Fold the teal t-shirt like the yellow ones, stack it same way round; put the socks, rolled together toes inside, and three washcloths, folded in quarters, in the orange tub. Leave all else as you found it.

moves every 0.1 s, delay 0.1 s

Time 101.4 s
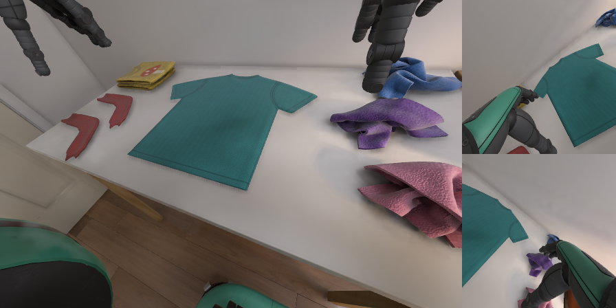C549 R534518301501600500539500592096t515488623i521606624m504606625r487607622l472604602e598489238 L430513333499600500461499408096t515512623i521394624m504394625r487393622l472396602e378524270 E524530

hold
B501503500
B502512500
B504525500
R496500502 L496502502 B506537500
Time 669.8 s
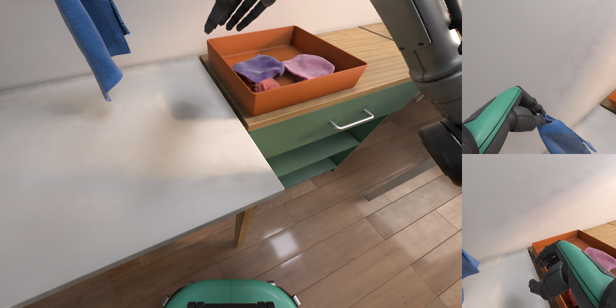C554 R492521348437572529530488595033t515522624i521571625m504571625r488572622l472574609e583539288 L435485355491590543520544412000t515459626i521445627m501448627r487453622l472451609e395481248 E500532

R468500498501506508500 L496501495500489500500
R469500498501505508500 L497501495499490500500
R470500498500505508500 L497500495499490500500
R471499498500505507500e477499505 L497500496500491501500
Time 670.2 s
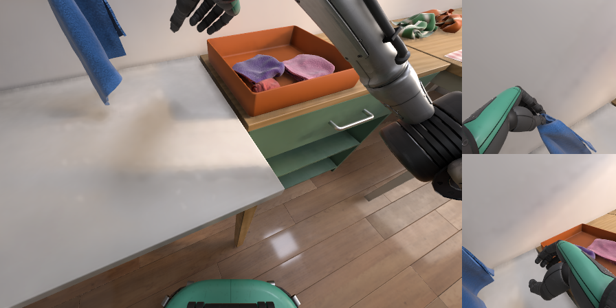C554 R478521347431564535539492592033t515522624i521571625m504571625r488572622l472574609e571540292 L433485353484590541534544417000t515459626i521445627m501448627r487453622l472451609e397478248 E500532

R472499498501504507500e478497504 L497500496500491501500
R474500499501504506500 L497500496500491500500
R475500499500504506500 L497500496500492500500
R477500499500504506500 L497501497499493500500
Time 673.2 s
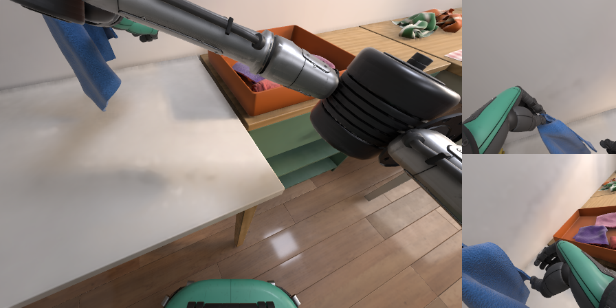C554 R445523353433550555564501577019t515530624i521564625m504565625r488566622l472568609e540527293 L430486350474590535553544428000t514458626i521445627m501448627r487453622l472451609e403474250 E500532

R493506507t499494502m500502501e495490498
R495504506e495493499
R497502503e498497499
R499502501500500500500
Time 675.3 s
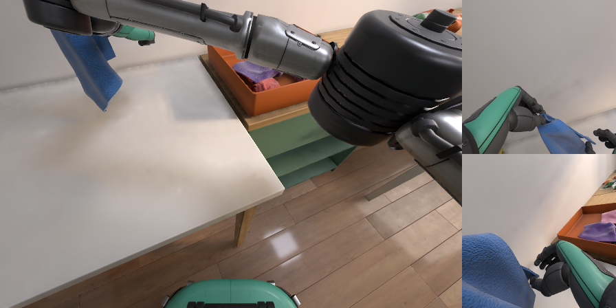C554 R440527360434550556565500576022t515528625i521565625m504566626r488566622l472568609e536519291 L430486350474590535553544428000t514458626i521445627m501448627r487453622l472451609e403474250 E500532

hold
R500500499
R500500500
hold
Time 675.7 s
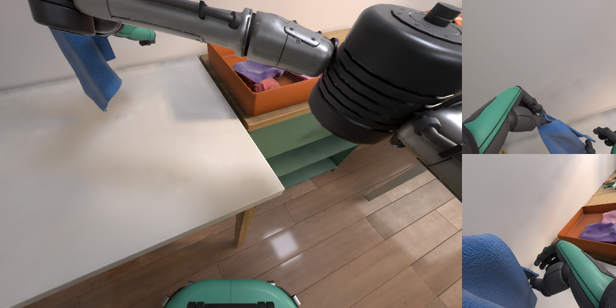C554 R440528361434550556565500576022t515528625i521565625m504566626r488566622l472568609e536519291 L430486350474590535553544428000t514458626i521445627m501448627r487453622l472451609e403474250 E500532

hold
hold
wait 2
R498499498
R497499497e497493499
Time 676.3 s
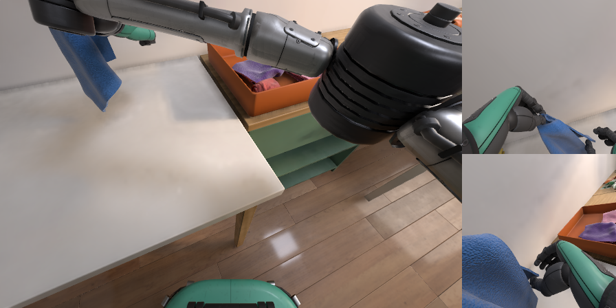C554 R440528361434550556565500576022t515528625i521565625m504566626r488566622l472568609e535519291 L430486350474590535553544428000t514458626i521445627m501448627r487453622l472451609e403474250 E500532

R496498497e497490498
R497498497e498491498
R498499498
hold
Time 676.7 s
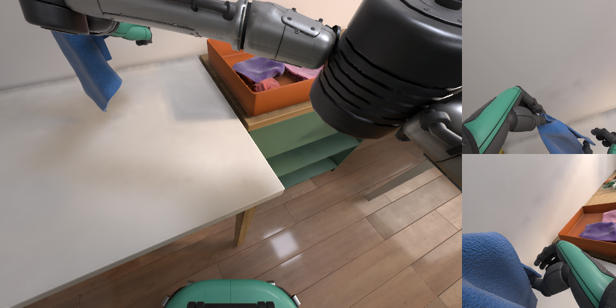C554 R439527360434550556565500576022t515528625i521565625m504566626r488566622l472568609e535516291 L430486350474590535553544428000t514458626i521445627m501448627r487453622l472451609e403474250 E500532

hold
hold
hold
hold
hold
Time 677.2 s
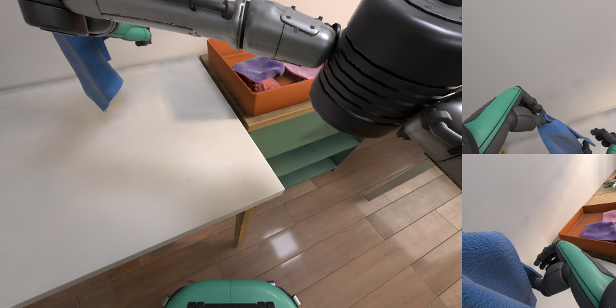C554 R438528360434550556565500576022t515528625i521565625m504566626r488566622l472568609e534515291 L430486350474590535553544428000t514458626i521445627m501448627r487453622l472451609e403474250 E500532

hold
hold
hold
hold
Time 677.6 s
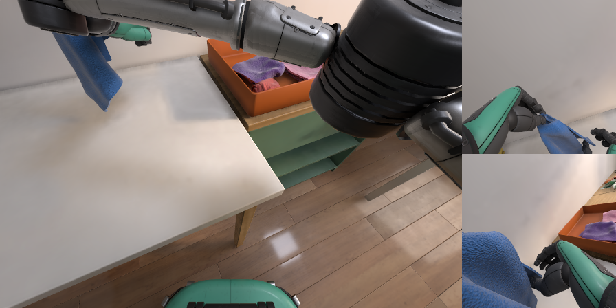C554 R439528360434550556565500576022t515528625i521565625m504566626r488566622l472568609e534516291 L430486350474590535553544428000t514458626i521445627m501448627r487453622l472451609e403474250 E500532

hold
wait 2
R500500499t500505500i500498501m500497500r500497500l500497500
R499501499t500507500i500496501m500494500r500495500l500495500
R498502499t500507500i500495500r500495500l500494500
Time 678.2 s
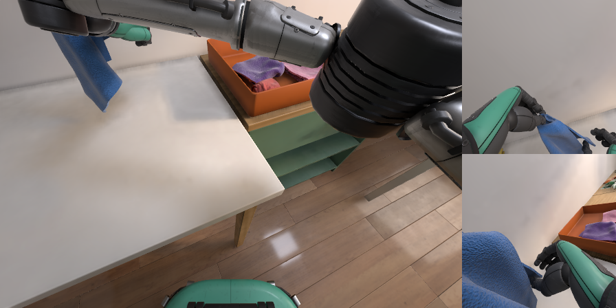C554 R439528360434550556565500576022t515528625i521565625m504566626r488566622l472568609e534516291 L430486350474590535553544428000t514458626i521445627m501448627r487453622l472451609e403474250 E500532

R498503499t500506499i500493499m500494499r500495500l500494500
Rt500506500i500493500m500494500r500495500l500494500
R499500499t500505500m500495500r500495500l500494500
R499499498t500504500i500494500m500495500r500495500l500494500
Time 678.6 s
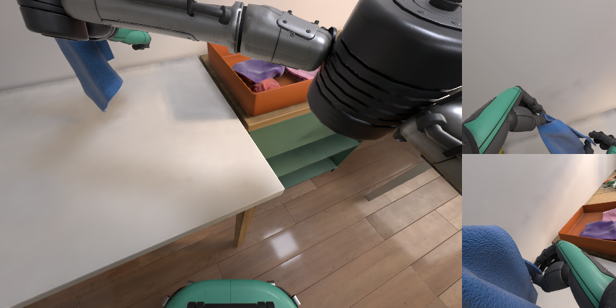C554 R438529359434550556565500576005t515537624i521557626m504557625r488559622l472560609e534516290 L430486350474590535553544428000t514458626i521445627m501448627r487453622l472451609e403474250 E500532

R499499498t500507500i500493499m500494500r500495500l500494500
Rt500508499i500492498r500495500l501494500
Rt500507499i500492498m500494500r500495500l501494500
Rt501511496i499492497m500496498r500494500
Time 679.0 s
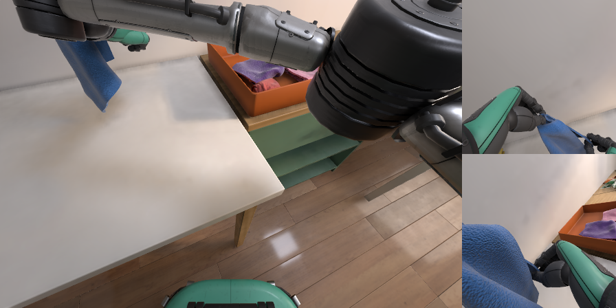C554 R437529359434550556565500576000t515538626i521555627m504553626r488554622l472554610e533516290 L430486350474590535553544428000t514458626i521445627m501448627r487453622l472451609e403474250 E500532

Rt503525490i498485494m501493496
Rt505538482i497478491m501490494
Rt505541479i497476489m501489494
hold
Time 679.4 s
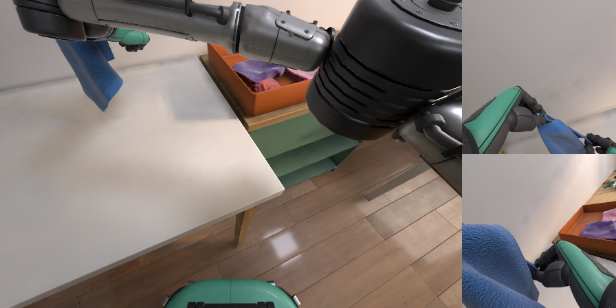C554 R437529359434550556565500576000t514539626i522554627m504551626r488547622l473549610e533516290 L430486350474590535553544428000t514458626i521445627m501448627r487453622l472451609e403474250 E500532

Rt507539480
hold
hold
hold
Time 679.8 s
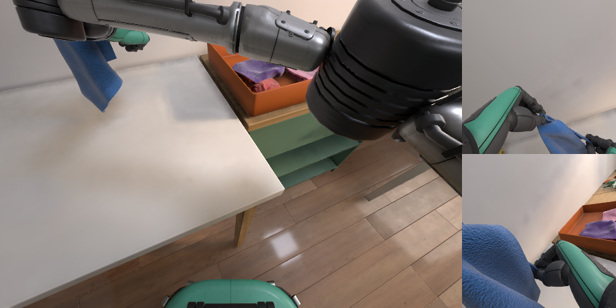C554 R437529359434550556565500576000t512542625i522552626m502551626r488547622l473549609e533516290 L430486350474590535553544428000t514458626i521445627m501448627r487453622l472451609e403474250 E500532

hold
R504498501501499498500 L499499499500502500500
R509495502501497495500 L499500498500504500500
R513493502502495493500 L498500497500505500500
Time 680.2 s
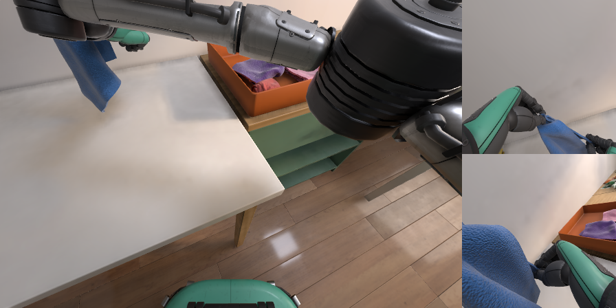C554 R438529359434550556564499577000t512542625i522552626m502551626r488547622l473549609e534516290 L430486350475590536552544427000t514458626i521445627m501448627r487453622l472451609e402474250 E500532

R514492502502494492500 L497500497500506500500
R515492503502494492500 L497500497500507500500
R516492503502493491500 L497500497500507500500
R516492503502493491500e519490502 L498500497500507500500
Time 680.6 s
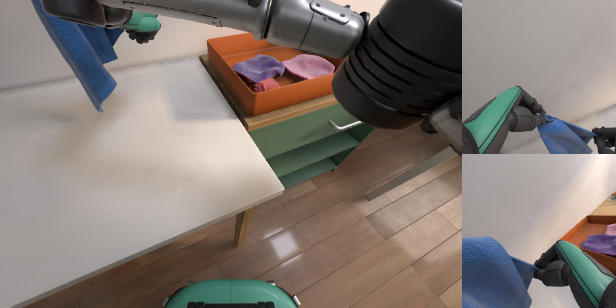C554 R444526360436556552557490581000t512542625i522552626m502551626r488547622l473549609e541514292 L429486349478590538546544423000t514458626i521445627m501448627r487453622l472451609e398477247 E500532

R515492503501494492500 L498500497500507500500
R513493503501495493500 L497500498501506500500
R511494502501496494500 L497499498501504500500
L498499498500502500500
